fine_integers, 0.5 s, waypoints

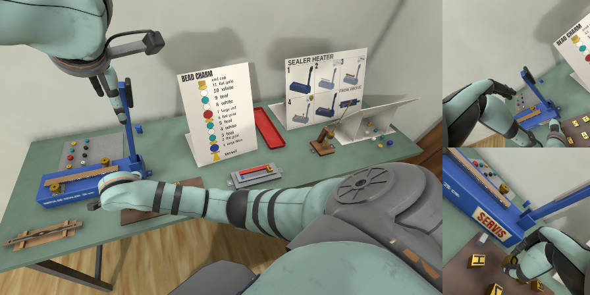R 485 -40 64, 0 0 -100, 89 -45 0, 8, tips 13 25 104, 13 54 105, 6 37 55. L 435 -74 427, 0 0 -100, -100 0 0, 81, tips 13 10 103, 18 -89 104, 3 -90 105. Base. Camera 80 -47 661, 52 -40 -76, -59 -81 3
48451,-3992,6399,26771,16407,-48,778,1287,2486,10443,1339,5380,10548,582,3668,5453,43470,-7358,42654,-22219,22204,-16,8060,1269,1031,10332,1783,-8903,10426,341,-8952,10525,0,0,0

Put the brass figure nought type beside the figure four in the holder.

48083,-4960,8022,26750,16424,-57,0,1376,3387,10193,1454,4482,10309,580,3715,5368,43476,-7340,42615,-22216,22204,-20,8060,1269,1031,10332,1784,-8903,10426,341,-8952,10525,5,-3,3
